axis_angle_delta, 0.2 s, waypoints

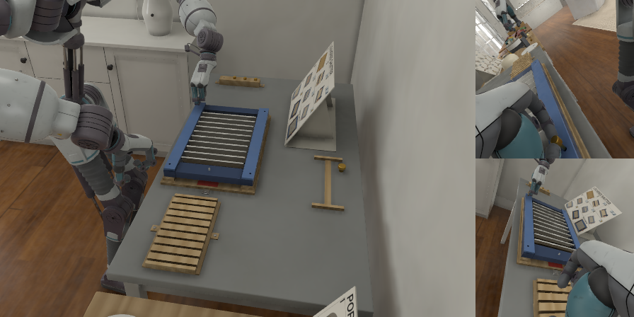R 337 -452 992, 0 0 -100, 47 88 0, 29, tips 24 24 134, 24 93 136, 9 55 93. L 355 192 870, 2 -4 -100, 1 100 -4, 0, tips 25 -43 133, 28 -70 136, 9 -56 78. Base. Camera 757 -1329 1736, -13 80 -59, 99 16 0

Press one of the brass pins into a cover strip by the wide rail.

right position: 0.0 0.0 0.0; gripper: 3.0; thumb: 0.0 0.0 0.0; index: 0.0 0.1 0.0; middle: 0.0 0.0 -0.1
left position: 0.1 -0.1 0.0; thumb: 0.1 -0.4 -0.1; index: 0.0 0.5 -0.2; middle: 0.0 0.0 0.0
base: 0.0 0.0 0.0
